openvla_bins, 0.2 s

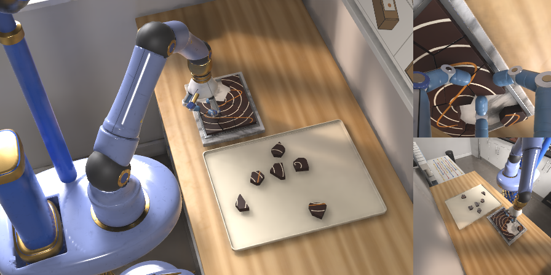R -3 -92 2100, 8 62 78, -62 -59 52, 35, tips 0 -26 132, 21 12 132, -24 13 132. Base. Camera 2428, -8 -63 -77

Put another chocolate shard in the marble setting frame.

128 128 128 128 128 128 37 128 127 128 129 129 130 126 129 129 128 128 128
